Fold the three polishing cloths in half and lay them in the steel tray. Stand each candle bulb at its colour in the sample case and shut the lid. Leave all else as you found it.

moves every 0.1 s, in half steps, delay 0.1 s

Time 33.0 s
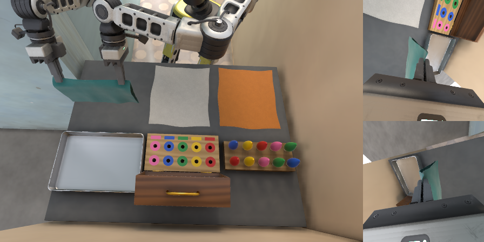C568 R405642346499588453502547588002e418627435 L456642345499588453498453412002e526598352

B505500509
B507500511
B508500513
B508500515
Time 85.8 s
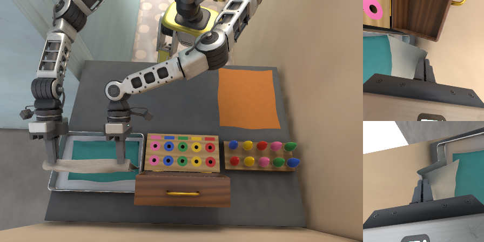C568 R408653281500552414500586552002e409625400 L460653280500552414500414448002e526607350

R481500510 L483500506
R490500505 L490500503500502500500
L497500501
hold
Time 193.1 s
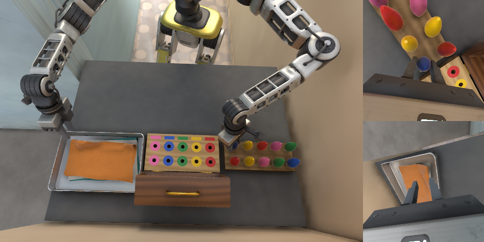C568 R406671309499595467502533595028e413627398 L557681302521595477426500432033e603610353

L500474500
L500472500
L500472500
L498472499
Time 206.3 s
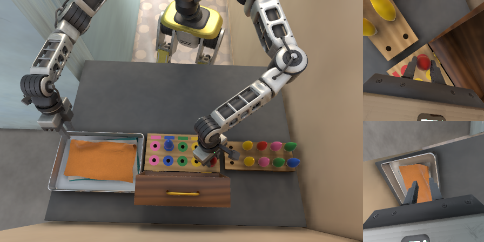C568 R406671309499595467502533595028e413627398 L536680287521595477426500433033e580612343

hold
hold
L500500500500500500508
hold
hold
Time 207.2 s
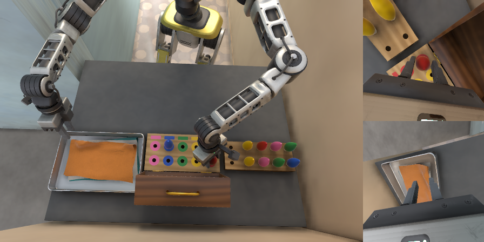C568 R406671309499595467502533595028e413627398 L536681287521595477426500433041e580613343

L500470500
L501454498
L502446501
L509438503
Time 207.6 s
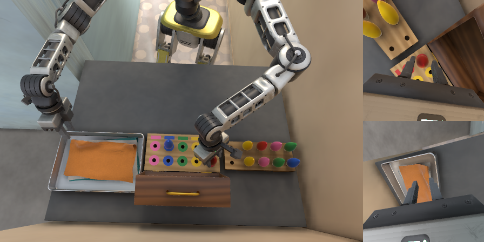C568 R406671309499595467502533595028e413627398 L536673287521595477426500433041e581610343

L522438510500498500500
L537450516
L548466520500496500500
L561478525
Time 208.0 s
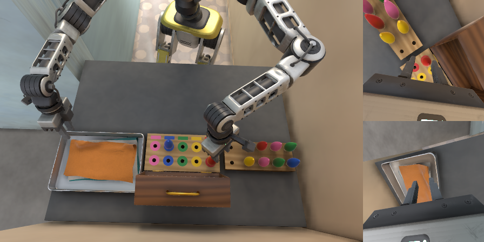C568 R406671309499595467502533595028e413627398 L542661289521595477427500432041e587605344

L569486528502496501500
L570496530502496501500
L568504529501496498500
L567512527501496498500
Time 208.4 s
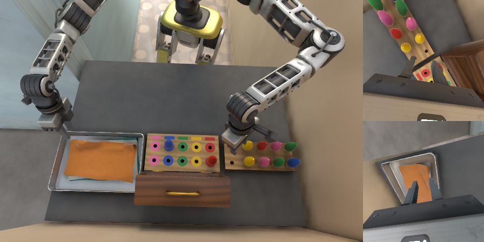C568 R406671309499595467502533595028e413627398 L556659295521595478429500430041e600603351

L563520525500496500500
L552534521500496500500
L539544516
L519532507
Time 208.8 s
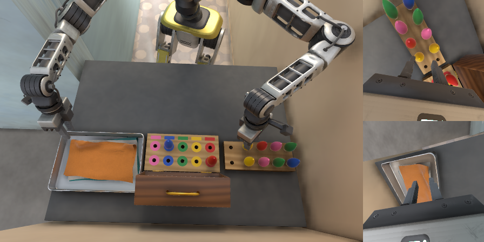C568 R406671309499595467502533595028e413627398 L569665300522595478431500428041e611605358

L506512502
hold
hold
L500508500
L500518500
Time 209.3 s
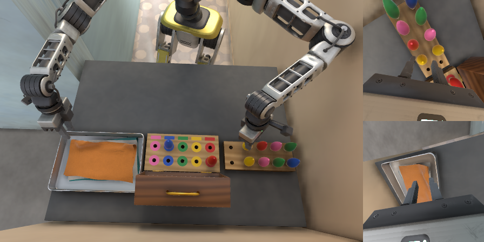C568 R406671309499595467502533595028e413627398 L570668301522595478431500428041e612606360

L500530500
L500538500
L502542501
L502542501
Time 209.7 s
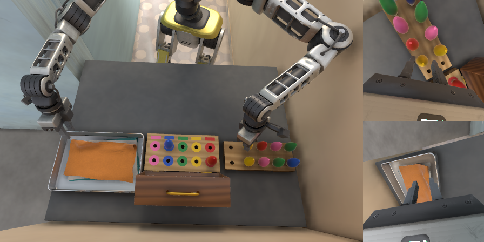C568 R406671309499595467502533595028e413627398 L570673301523595478431500428041e612608359

L500532500
L499522502
L500512500
hold
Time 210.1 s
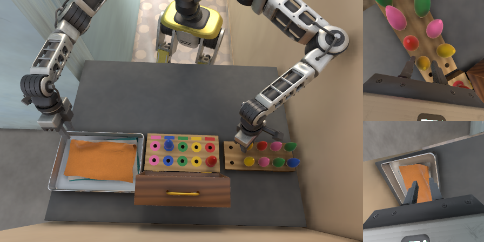C568 R406671309499595467502533595028e413627398 L570681301522595478431500428041e611610359

L500500500
L500500500500500500497
hold
L500500500500500500497
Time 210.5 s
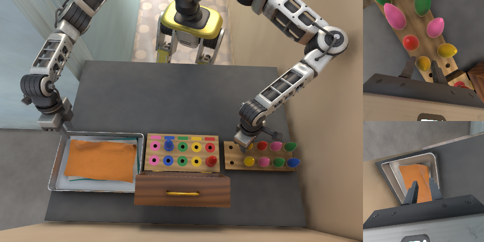C568 R406671309499595467502533595028e413627398 L571681301522595478431500428038e611610359

hold
L500500500500500500497
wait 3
L500492500
L500482500
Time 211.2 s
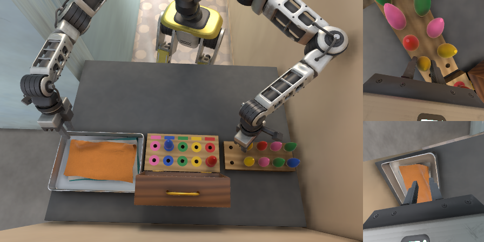C568 R406671309499595467502533595028e413627398 L571681301522595478431500428034e611610359

L500474500
L500472500e502486501
L500472500e502486501
L497472501e502490501
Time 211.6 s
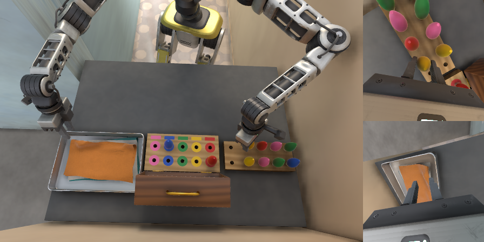C568 R406671309499595467502533595028e413627398 L571676301522595478431500428034e611608359

L487474501e494490493
L472476500e484492486
L451478499
L437480498
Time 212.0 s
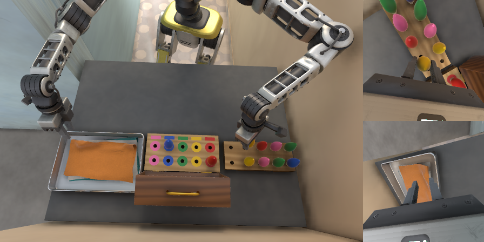C568 R406671309499595467502533595028e413627398 L568671301523595479431500428034e610606358

L426486498500502500500
L423492499500504500500
L422496499500504500500
L420496498500504500500
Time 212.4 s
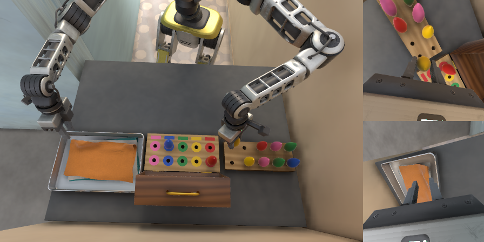C568 R406671309499595467502533595028e413627398 L552667301522595478430500429034e601606351

L423498495500504500500
L428500488500504500500
L429502478
L433504467499504502500
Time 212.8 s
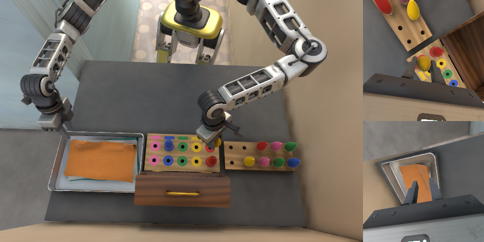C568 R406671309499595467502533595028e413627398 L536667300522595478428501431034e588607345

L446512456
L460520451
L477528459500502500500
L491528471
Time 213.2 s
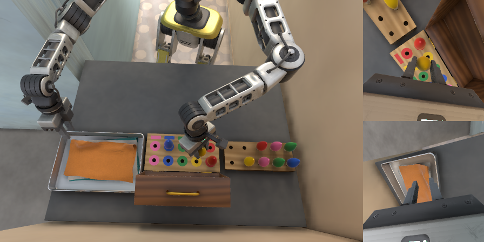C568 R406671309499595467502533595028e413627398 L524670291521595478427500432034e573608341

L499518485
L500508496
hold
hold
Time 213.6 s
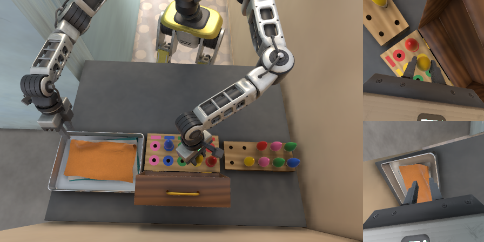C568 R406671309499595467502533595028e413627398 L522674287521595477426500433034e569611341

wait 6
L501502498
L501506498
L500512500
L500516500
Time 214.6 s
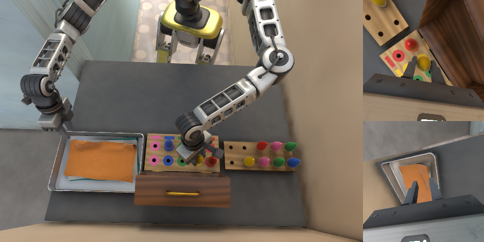C568 R406671309499595467502533595028e413627398 L522674287521595477426500433034e569611341

L500518500
L500518500
L502518501
L500518500
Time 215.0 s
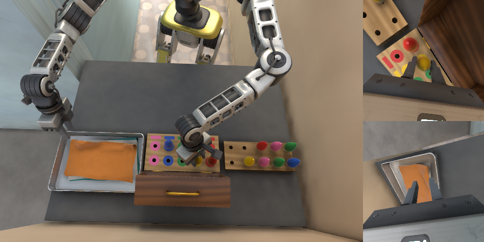C568 R406671309499595467502533595028e413627398 L522678287521595477426500433034e569613341

L500512500
L500504500
hold
hold
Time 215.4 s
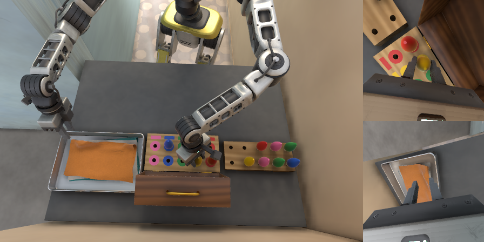C568 R406671309499595467502533595028e413627398 L522681287521595477426500433034e568614341

hold
L500500500500500500507
hold
hold
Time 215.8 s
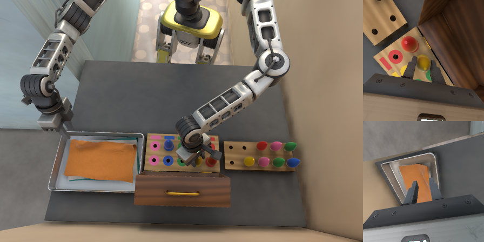C568 R406671309499595467502533595028e413627398 L523681287521595477426500433034e568614341

hold
hold
hold
hold
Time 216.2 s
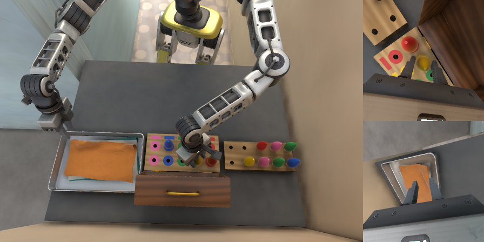C568 R406671309499595467502533595028e413627398 L523681287521595477426500433041e569614341

hold
hold
L500486500
L500470500
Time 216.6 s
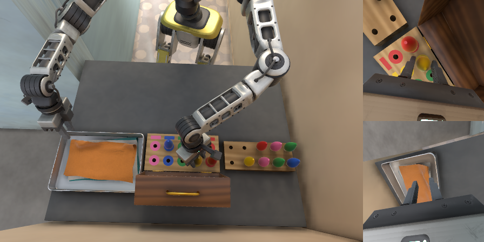C568 R406671309499595467502533595028e413627398 L523681287521595477426500433041e569614341

L500454500
L502444501
L513434499
L528434500
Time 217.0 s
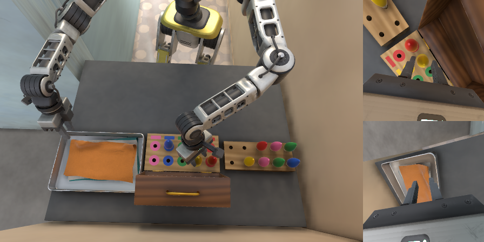C568 R406671309499595467502533595028e413627398 L523672287521595477426500433041e570610341

L549450499
L566468499
L582482498
L590488499
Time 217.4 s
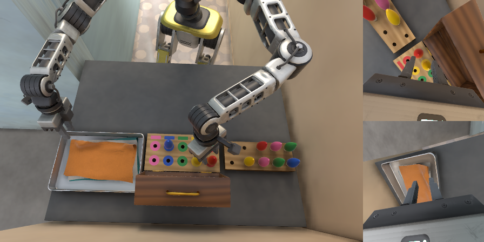C568 R406671309499595467502533595028e413627398 L533660287521595477426500433041e579604342

L590494499
L586500498
L584506499
L581512500
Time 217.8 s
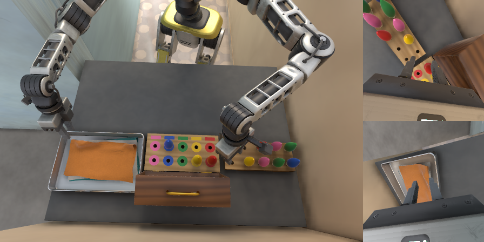C568 R406671309499595467502533595028e413627398 L552659286521595477426500433041e594604347

L577522499
L566534499
L539534499
L513528500
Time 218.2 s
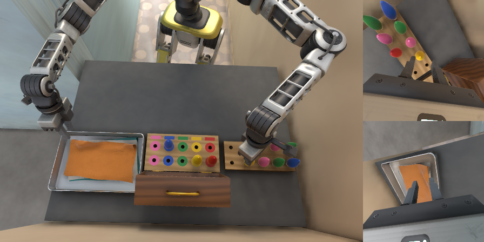C568 R406671309499595467502533595028e413627398 L568663286521595477426500433041e604605353

L500516500
hold
hold
hold
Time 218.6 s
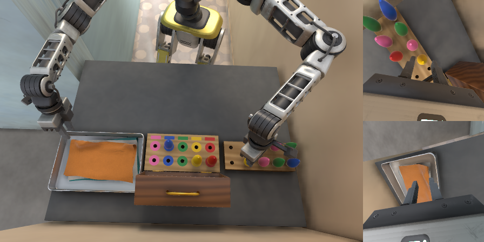C568 R406671309499595467502533595028e413627398 L570667286521595477426500433041e605607354

L500508500
L500520500
L500532500
L498538499
L500542500e493506495
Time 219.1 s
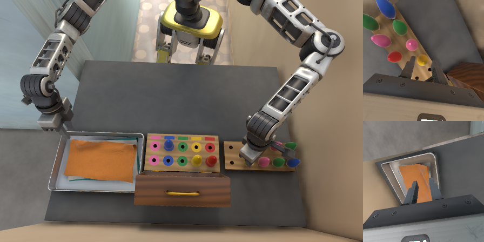C568 R406671309499595467502533595028e413627398 L570671286521595477426500433041e604608353

L500540500
L500532500
L500524500
L500512500
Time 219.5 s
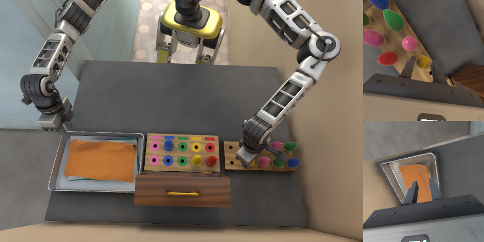C568 R406671309499595467502533595028e413627398 L570680286521595477426500433041e603610353

L500504500
hold
L500500500500500500497
hold
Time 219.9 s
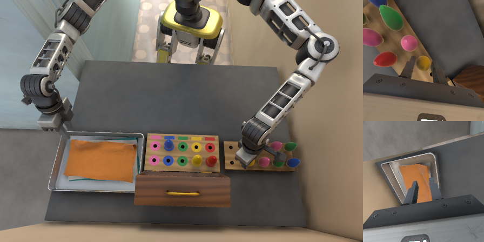C568 R406671309499595467502533595028e413627398 L570681286521595477426500433041e603611353

L500500500500500500497
hold
L500500500500500500497
hold
hold
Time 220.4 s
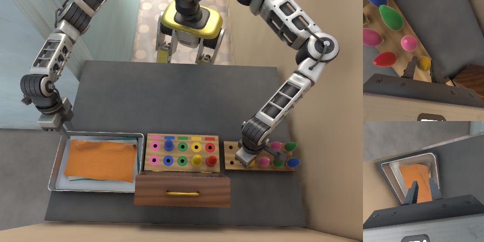C568 R406671309499595467502533595028e413627398 L570681286521595477426500433033e603611353

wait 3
L500490500
L500482500
L500474500
L500470500
L500470500
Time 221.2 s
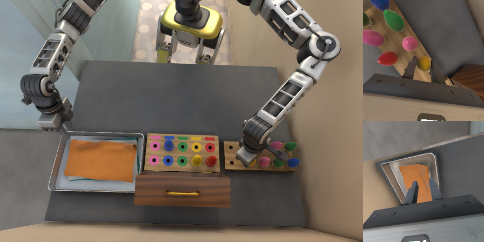C568 R406671309499595467502533595028e413627398 L570678286521595477426500433033e603609353

L497474501
L486476508
L475474516
L457476525
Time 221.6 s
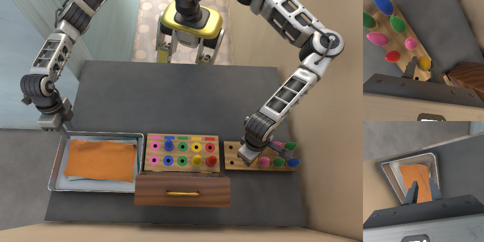C568 R406671309499595467502533595028e413627398 L569672287521595477426500433033e604607353

L441480532
L431488536
L427494537
L424498532
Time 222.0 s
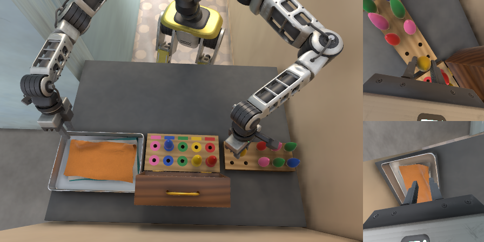C568 R406671309499595467502533595028e413627398 L557668294521595477426500433033e601606351

L422500527
L420502520
L418506514
L420512509
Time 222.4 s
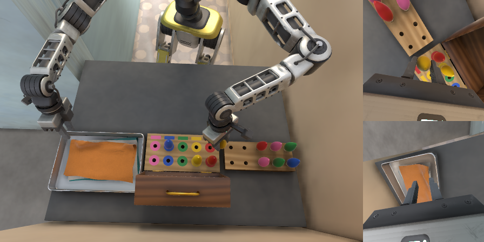C568 R406671309499595467502533595028e413627398 L540668299521595477426500433033e592607346

L428518505
L445524503
L465528502
L485520501
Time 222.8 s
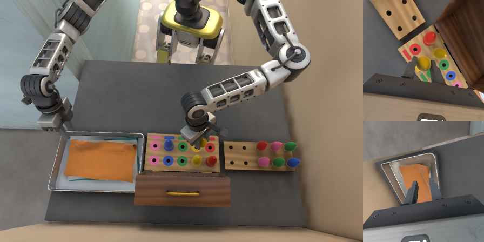C568 R406671309499595467502533595028e413627398 L525671301521595478426501433033e579609342

hold
hold
hold
hold
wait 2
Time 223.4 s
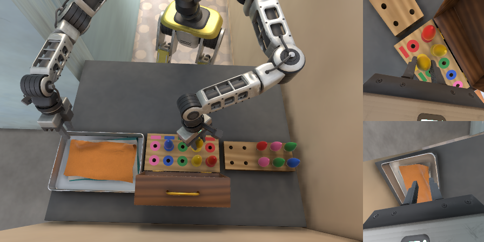C568 R406671309499595467502533595028e413627398 L523674301521595477426500433033e577611342

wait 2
L498504499
L498508499
L498512499
L500514500
L499518502
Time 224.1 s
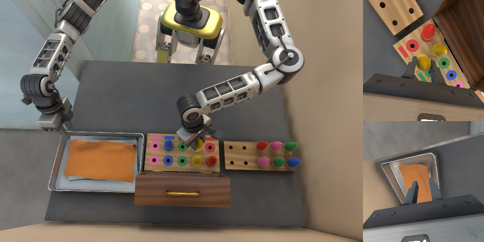C568 R406671309499595467502533595028e413627398 L523675301521595477426500433033e576611342

L499520502
L500520500
L500518500
L500512500
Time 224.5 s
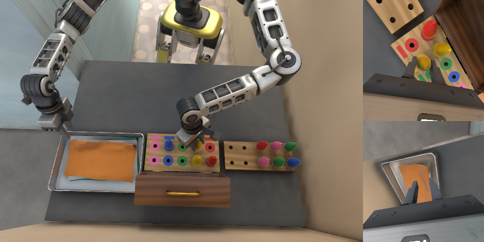C568 R406671309499595467502533595028e413627398 L522679301521595477426500433033e576613342

hold
hold
hold
hold
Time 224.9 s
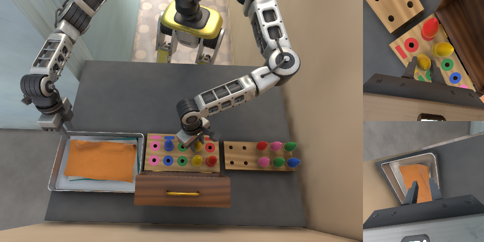C568 R406671309499595467502533595028e413627398 L522681301521595477426500433033e576614342

hold
hold
hold
hold
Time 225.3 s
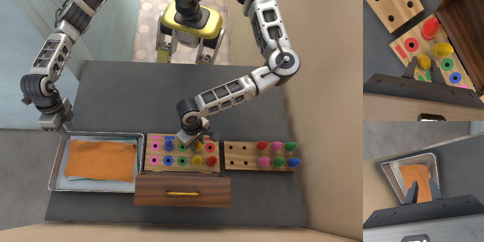C568 R406671309499595467502533595028e413627398 L522681301521595477426500433033e576614342

hold
hold
hold
hold
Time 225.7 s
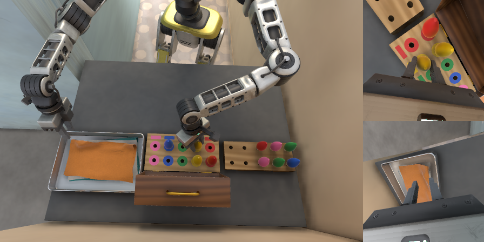C568 R406671309499595467502533595028e413627398 L522681301521595477426500433033e576614342

hold
hold
hold
hold
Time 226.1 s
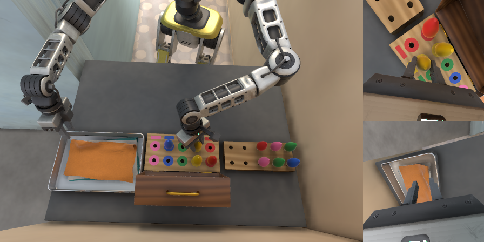C568 R406671309499595467502533595028e413627398 L522681301521595477426500433033e576614342

L500500500500500500507
hold
hold
hold
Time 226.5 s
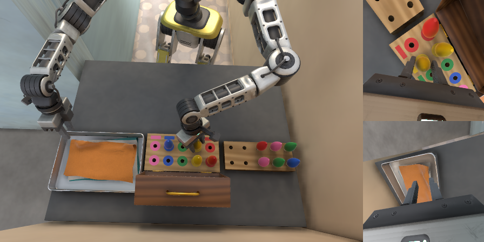C568 R406671309499595467502533595028e413627398 L522681301521595477426500433040e576614342

hold
hold
hold
L500486500
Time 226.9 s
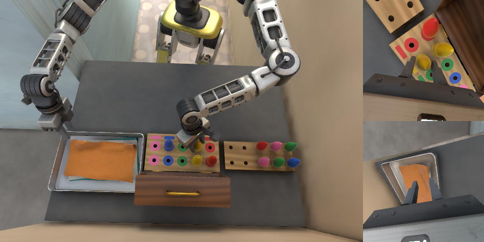C568 R406671309499595467502533595028e413627398 L522681301521595477426500433040e576614342

L500468500
L500452500e505472498
L503444499
L512438496
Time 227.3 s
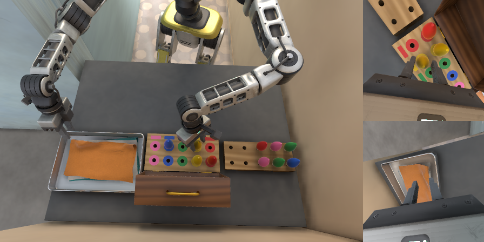C568 R406671309499595467502533595028e413627398 L522675301521595477426500433040e576611342

L525436495
L542452490
L556470487
L571482481
